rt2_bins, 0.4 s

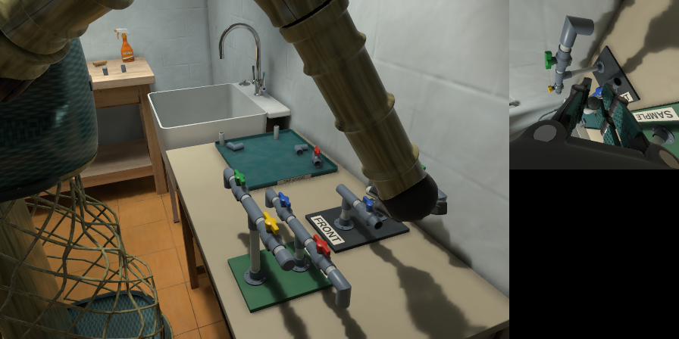R 777 -508 206, 48 66 -58, -64 -18 -75, 21. Base. Camera 278 -1031 653, 30 82 -48, 94 -35 -2

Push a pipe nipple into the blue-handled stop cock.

0 142 94 73 161 142 118 255 128 128 128
